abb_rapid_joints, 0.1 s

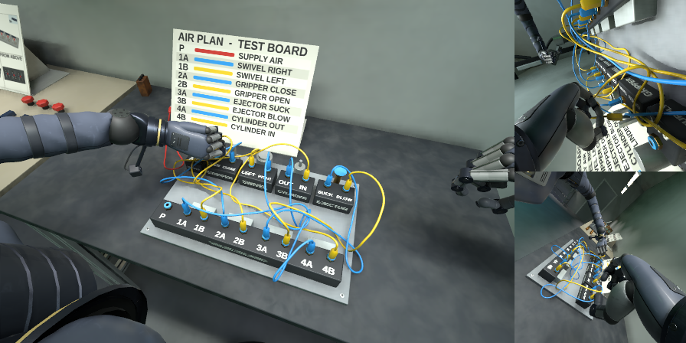R joints 119 61 -121 105 -17 55 91, 454 -152 216, 5 42 -90, -18 89 41, 13, tips 17 27 106, 17 67 108, 6 43 74, -10 40 66, -22 39 60. L joints 112 90 -133 112 -15 28 13, 503 321 102, 87 -20 -45, 22 97 0, 0, tips 16 -38 107, 19 -50 108, 7 -45 63, -10 -43 55, -22 -42 50. Torso joints 680. Base. Head 26 49. Camera 121 34 527, 59 29 -75, 44 -90 0
T_ROB_R: MoveAbsJ [119.1,61.1,-121.5,105.2,-16.8,55.2,91.4], vmax, fine, tool0;
T_ROB_R: g_MoveTo 13.2;
T_ROB_R: Set_thumb [17.3,26.9,106.1];
T_ROB_R: Set_index [17.3,67.1,107.9];
T_ROB_R: Set_middle [6.1,43.3,74.2];
T_ROB_R: Set_ring [-10.0,40.2,65.8];
T_ROB_R: Set_little [-21.5,38.8,59.8];
T_ROB_L: MoveAbsJ [111.8,90.1,-133.3,111.5,-15.5,28.3,13.3], vmax, fine, tool0;
T_ROB_L: g_MoveTo 0.0;
T_ROB_L: Set_thumb [16.4,-38.4,107.1];
T_ROB_L: Set_index [19.2,-50.4,108.1];
T_ROB_L: Set_middle [6.9,-44.8,62.8];
T_ROB_L: Set_ring [-9.8,-43.0,55.4];
T_ROB_L: Set_little [-21.8,-41.9,50.5];
Set_torso [680.2];
Set_base [0.0,0.0,0.0];
Set_head [25.9,48.8];

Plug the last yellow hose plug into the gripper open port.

T_ROB_R: g_MoveTo 13.1;
T_ROB_R: Set_thumb [17.3,26.8,106.1];
T_ROB_R: Set_index [17.2,66.8,107.9];
T_ROB_R: Set_middle [6.0,43.4,74.4];
T_ROB_R: Set_ring [-10.0,39.9,65.3];
T_ROB_R: Set_little [-21.3,38.8,59.9];
T_ROB_L: MoveAbsJ [112.5,90.7,-132.0,111.0,-18.1,29.8,16.7], vmax, fine, tool0;
T_ROB_L: Set_thumb [18.4,-49.3,100.5];
T_ROB_L: Set_index [21.3,-40.8,101.4];
T_ROB_L: Set_middle [6.9,-44.9,63.0];
T_ROB_L: Set_ring [-10.2,-43.7,55.5];
T_ROB_L: Set_little [-21.5,-41.9,50.5];
